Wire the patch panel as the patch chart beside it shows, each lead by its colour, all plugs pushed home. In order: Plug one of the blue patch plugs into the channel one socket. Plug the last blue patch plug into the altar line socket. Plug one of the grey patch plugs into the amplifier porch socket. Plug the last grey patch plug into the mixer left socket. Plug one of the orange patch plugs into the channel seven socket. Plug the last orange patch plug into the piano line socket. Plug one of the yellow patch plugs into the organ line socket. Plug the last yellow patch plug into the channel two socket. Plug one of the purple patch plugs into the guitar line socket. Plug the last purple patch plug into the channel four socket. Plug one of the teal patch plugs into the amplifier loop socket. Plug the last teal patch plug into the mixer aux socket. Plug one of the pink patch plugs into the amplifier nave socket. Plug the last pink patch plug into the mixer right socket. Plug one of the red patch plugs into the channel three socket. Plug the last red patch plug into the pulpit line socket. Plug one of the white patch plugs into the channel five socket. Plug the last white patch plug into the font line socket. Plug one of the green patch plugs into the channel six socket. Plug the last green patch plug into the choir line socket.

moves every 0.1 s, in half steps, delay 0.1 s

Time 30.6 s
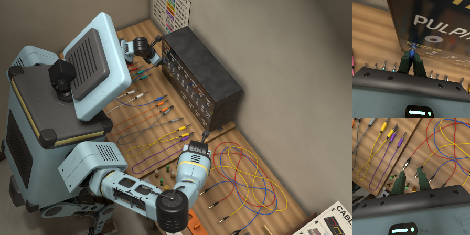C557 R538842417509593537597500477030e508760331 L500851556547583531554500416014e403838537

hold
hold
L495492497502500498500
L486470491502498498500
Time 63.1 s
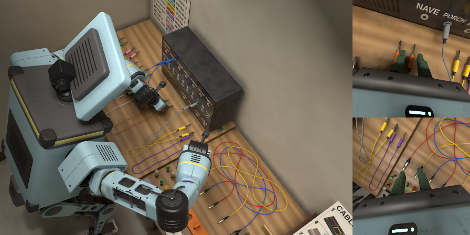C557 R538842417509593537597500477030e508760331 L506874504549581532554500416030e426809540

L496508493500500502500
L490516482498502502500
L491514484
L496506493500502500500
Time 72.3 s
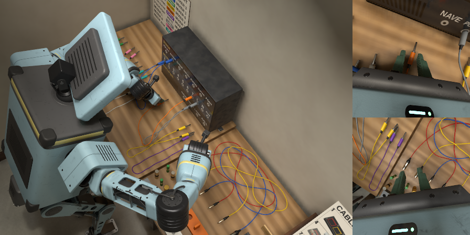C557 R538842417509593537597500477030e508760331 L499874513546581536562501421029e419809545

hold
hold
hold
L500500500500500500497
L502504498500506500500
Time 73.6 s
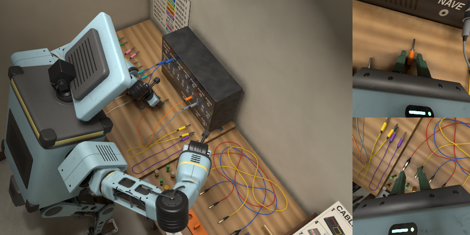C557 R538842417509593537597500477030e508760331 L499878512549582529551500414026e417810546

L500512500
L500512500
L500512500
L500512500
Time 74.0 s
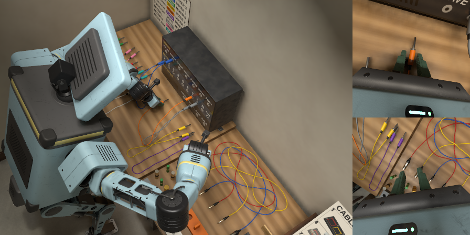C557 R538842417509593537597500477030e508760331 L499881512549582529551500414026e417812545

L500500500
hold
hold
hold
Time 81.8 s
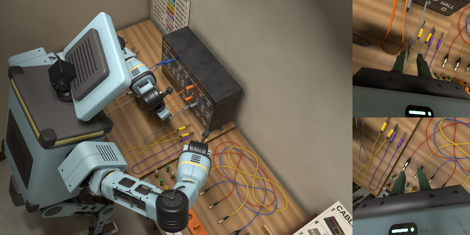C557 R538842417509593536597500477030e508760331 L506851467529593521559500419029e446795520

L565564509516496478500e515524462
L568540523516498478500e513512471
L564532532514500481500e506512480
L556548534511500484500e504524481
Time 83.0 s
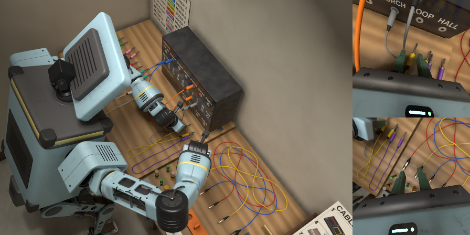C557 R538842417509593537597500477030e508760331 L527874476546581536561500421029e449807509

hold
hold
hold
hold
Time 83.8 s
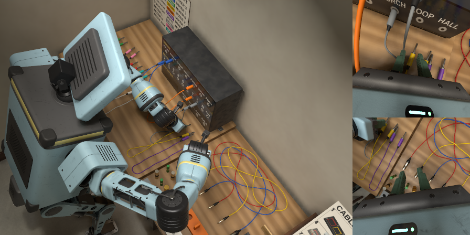C557 R538842417509593537597500477030e508760331 L527874476546581536561500421029e449807509

hold
hold
hold
hold
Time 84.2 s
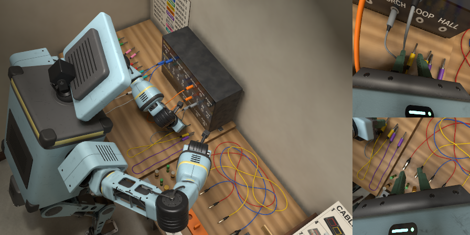C557 R538842417509593537597500477030e508760331 L527874476546581536561500421029e449807509

hold
hold
hold
L499508496498510500497
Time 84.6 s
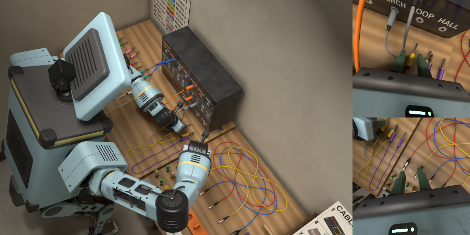C557 R538842417509593537597500477030e508760331 L527874476546581536561500421029e449807509

L499514494498520500495
L499516494498522500500
L499516494498522502500
L501510494
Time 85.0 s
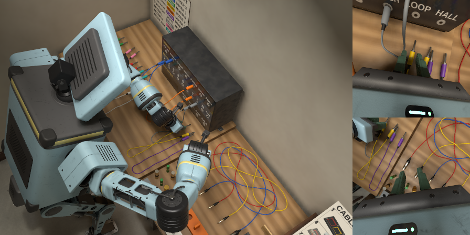C557 R538842417509593537597500477030e508760331 L526876474550582529550500414024e448808511

L500506498500506500500
hold
hold
hold
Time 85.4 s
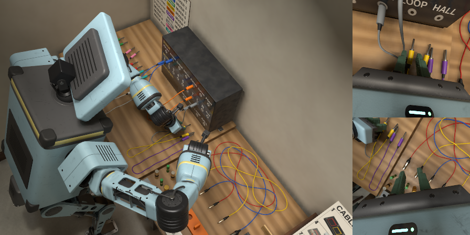C557 R538842417509593537597500477030e508760331 L526877474551582526546500411024e447808512

L502502502498498500500
L502506502e503496495
L502510500
L500512500
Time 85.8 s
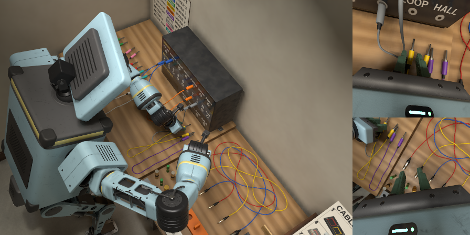C557 R538842417509593537597500477030e508760331 L527878474551582526547500412024e447808512

L500514500
L500514500
L500500500500500500500
hold
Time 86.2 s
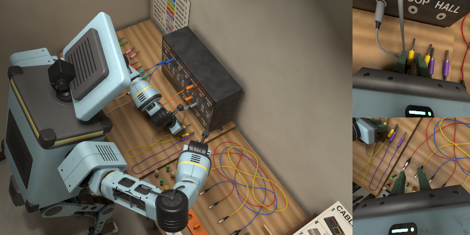C557 R538842417509593537597500477030e508760331 L527879474551581527547500412025e447809511

hold
hold
hold
hold
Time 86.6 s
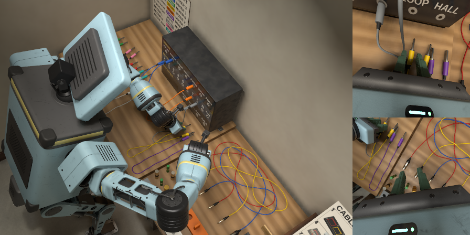C557 R538842417509593537597500477030e508760331 L527879474551581527547500412024e447808511

L500502500498500502476
hold
hold
hold
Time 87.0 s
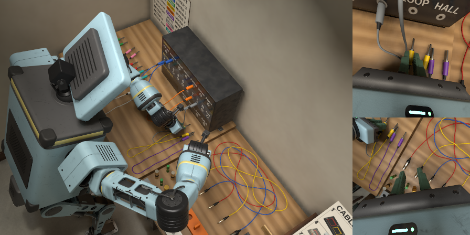C557 R538842417509593537597500477030e508760331 L527877474551582527547500411000e447808512

hold
hold
hold
L500500500500500500500
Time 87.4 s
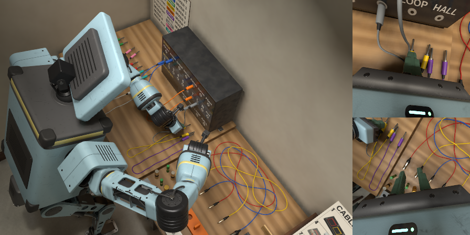C557 R538842417509593537597500477030e508760331 L527878474551582527547500411000e447808512

hold
L502502500
hold
L500500500
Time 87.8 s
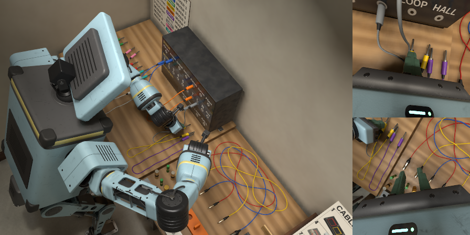C557 R538842417509593537597500477030e508760331 L527877474551582527546500411000e447808512

hold
hold
hold
L500500500500500500530
hold
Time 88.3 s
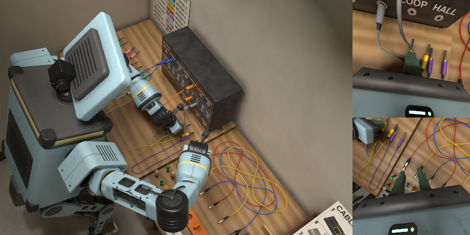C557 R538842417509593537597500477030e508760331 L527877474551582527546500411000e447808512

hold
hold
hold
L498494502498500502500
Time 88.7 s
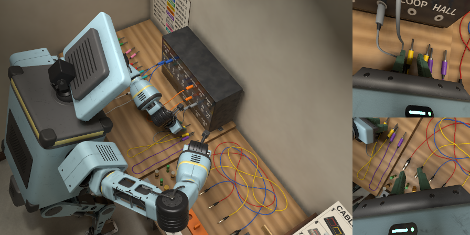C557 R538842417509593537597500477030e508760331 L527877474551582527546500411030e447808512

L498488502
L500490502
hold
L500500500
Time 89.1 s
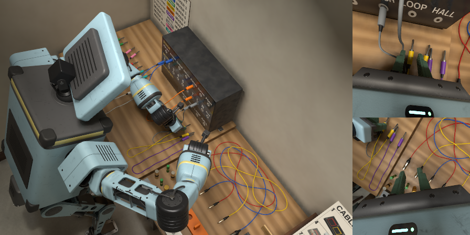C557 R538842417509593537597500477030e508760331 L527876474550582526546500411030e447807513

hold
L500500500500500500487
L502504500500496500500
L504508499502492500500
L504506499
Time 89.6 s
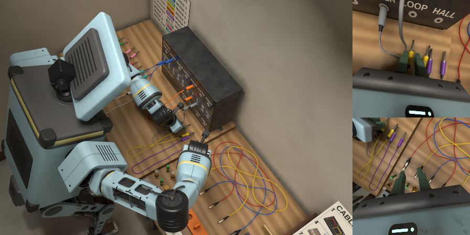C557 R538842417509593537597500477030e508760331 L527876474550582528549500413017e448808511

hold
hold
L500502500
L502504498500500498500
L502508498
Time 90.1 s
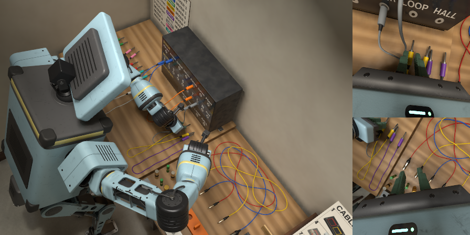C557 R538842417509593537597500477030e508760331 L527877474550582529550500413017e448808510

L502512500
L500512500
L500512500
L500514498
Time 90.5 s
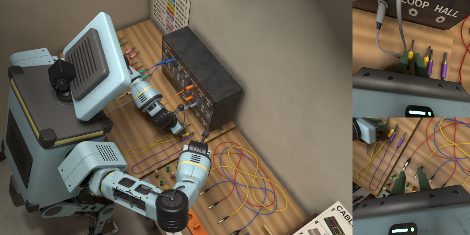C557 R538842417509593537597500477030e508760331 L527878474550581529550500413017e448809510

L500516498
L500498500
L498496500
hold
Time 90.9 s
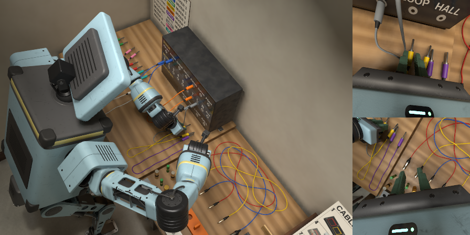C557 R538842417509593537597500477030e508760331 L528878474551581529550500413017e448809510

hold
hold
hold
L500504500498500500483
hold
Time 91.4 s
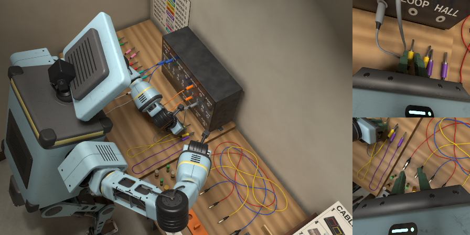C557 R538842417509593537597500477030e508760331 L528879474550581529550500413017e448809510

hold
L498502498
hold
hold
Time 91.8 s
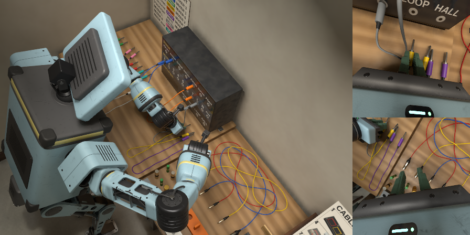C557 R538842417509593537597500477030e508760331 L527879474551581529550500413011e448809510

L500502500500500500519
hold
hold
hold
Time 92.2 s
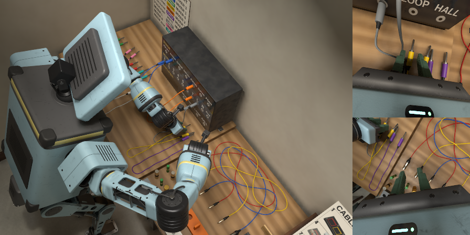C557 R538842417509593537597500477030e508760331 L527879474551581529550500413030e448809510

hold
L500490500498500502500
L500476500
L500476500
L500488500
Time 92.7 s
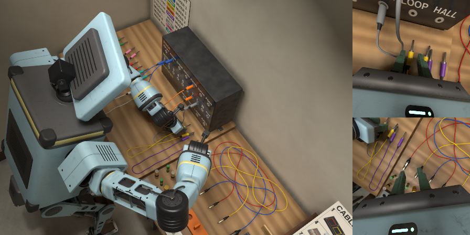C557 R538842417509593537597500477030e508760331 L527876474550582528550500413030e448808511

L500496500500500502500
hold
hold
L500510498500498498487
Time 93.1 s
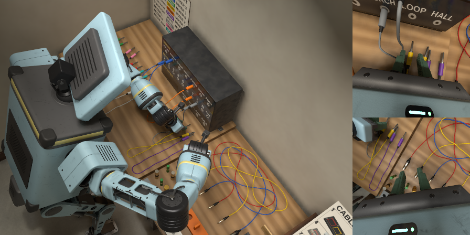C557 R538842417509593537597500477030e508760331 L527875474549582528550500413030e448807511

L500518498
L500514498502498500500
hold
L500502500500500500500
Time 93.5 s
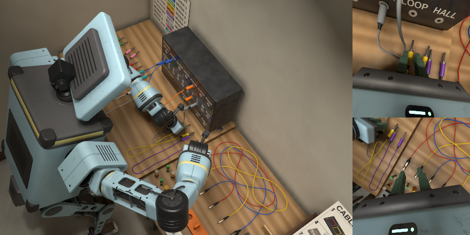C557 R538842417509593537597500477030e508760331 L527877473549582530551500414017e448809510

hold
hold
hold
L500504500
L500506500
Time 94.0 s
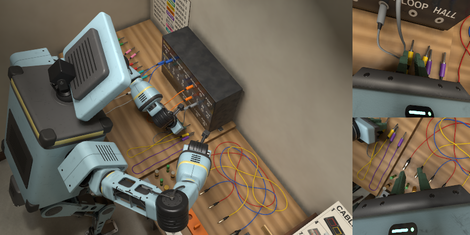C557 R538842417509593537597500477030e508760331 L527877473550582529551500414017e448809510

L498510500
L500510500
L500512500
L500514498
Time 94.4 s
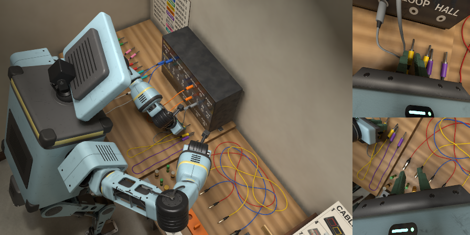C557 R538842417509593537597500477030e508760331 L527879474550582529551500414017e448810509

L500500500
hold
hold
hold
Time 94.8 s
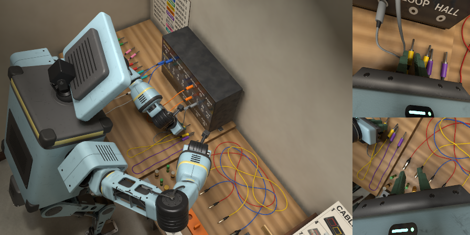C557 R538842417509593537597500477030e508760331 L527879473550582530551500414017e448810509

L500502500
hold
L500502500500500500483
L500502500498500500500
hold
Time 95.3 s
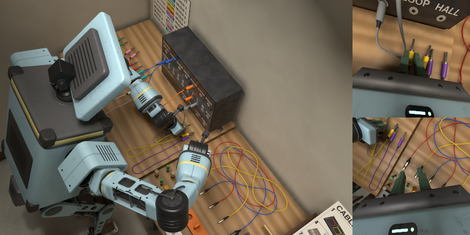C557 R538842417509593537597500477030e508760331 L527879473550582530551500414012e448810509

hold
hold
hold
L500502500500500500519
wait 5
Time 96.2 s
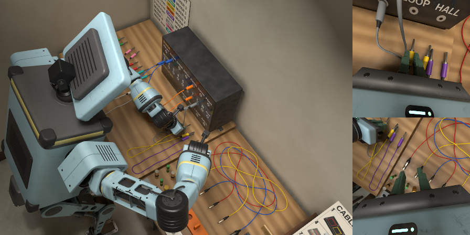C557 R538842417509593537597500477030e508760331 L527879473550582529551500414019e448810510

hold
hold
L500498500
L500484500
L500472500500500502500
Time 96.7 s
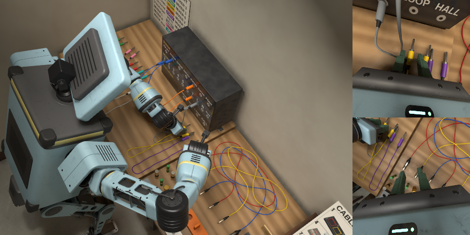C557 R538842417509593537597500477030e508760331 L527878473550582529551500414030e448810510

L502478500
hold
L500500500
hold
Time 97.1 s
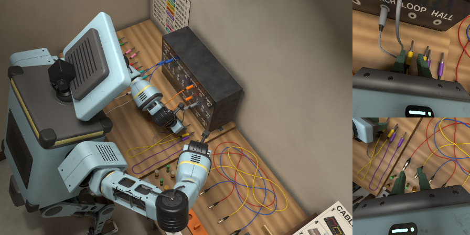C557 R538842417509593537597500477030e508760331 L527875473549582529551500414030e448808510

L500502502500500500488
L500510500500498498500
L500516500
L500512498
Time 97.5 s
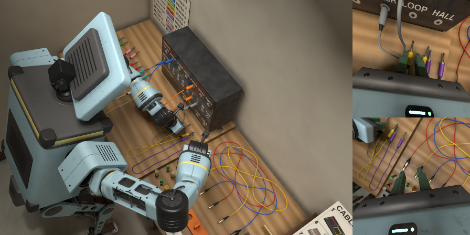C557 R538842417509593537597500477030e508760331 L527876473549582530552500414018e448810510

hold
hold
hold
L500502500498498500500
L500506500
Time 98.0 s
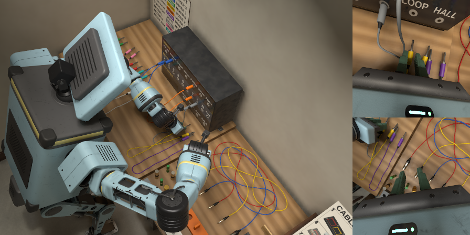C557 R538842417509593537597500477030e508760331 L527877473549582530552500415018e448810510

L500510500
L500512500
L500510500
L500510500
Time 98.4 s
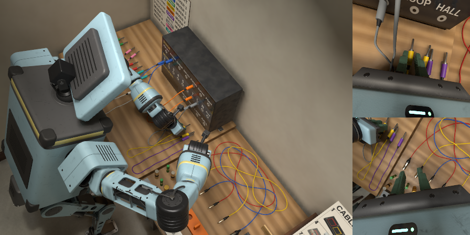C557 R538842417509593537597500477030e508760331 L527879473549582529552499415018e447811509

L500512500
L500514500
L500512500
L500500500
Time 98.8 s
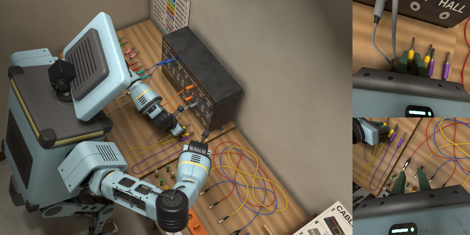C557 R538842417509593537597500477030e508760331 L527881473549582530552499415018e447813508

hold
hold
hold
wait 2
L500500500500500500482
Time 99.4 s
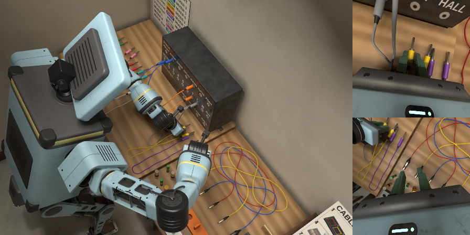C557 R538842417509593537597500477030e508760331 L527881473549582529552499415018e447813509

hold
hold
hold
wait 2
L479498488
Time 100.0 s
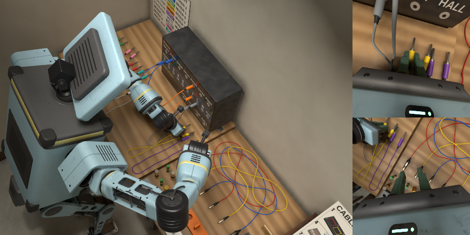C557 R538842417509593537597500477030e508760331 L527881473549582529552499415013e447813509

L458494476
L449492468
L446486466e499496506
L455464470e504482509
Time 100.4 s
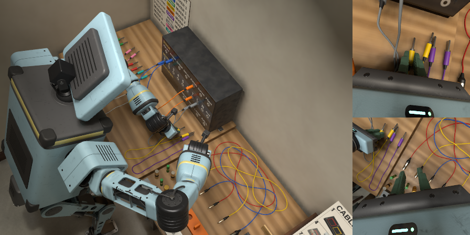C557 R538842417509593537597500477030e508760331 L518880468549582529552499415013e446813511

L465440478500500502500e504470511
L468424484497500507500e505464515
L464416485494500511500e504458520
L434430479490500520500e498470523
